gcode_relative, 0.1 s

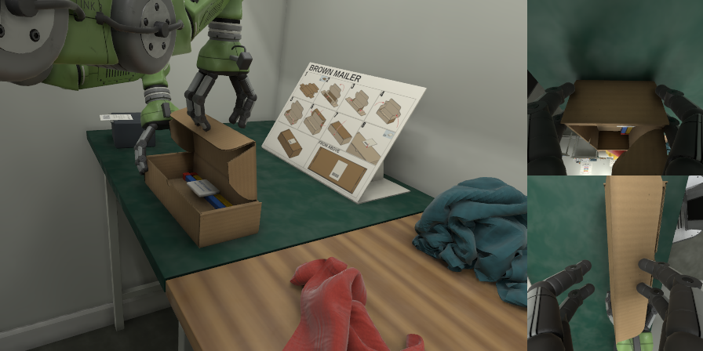R 500 -23 184, 0 0 -100, -96 29 0, 60, tips 18 -38 146, 18 38 146, -18 38 146, -18 -38 147. L 504 139 39, -14 -48 -87, 96 -29 0, 104, tips 19 60 146, 18 -60 147, -18 -64 146, -18 65 146. Base. Camera -13 -538 371, 73 57 -38, 64 -76 9

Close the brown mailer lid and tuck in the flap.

T1 G91 G1 X-1.1 Y0.2 Z-2.1 A0.0 B0.4 C0.0 S47.9
T1 M100 (thumb) 0.0 5.6 0.0
T1 M100 (index) 0.0 -5.5 -0.1
T1 M100 (middle) 0.0 -5.9 0.0
T1 M100 (ring) 0.0 5.7 0.0
T2 G91 G1 X0.0 Y0.0 Z0.0 A0.0 B0.0 C0.0 S104.4
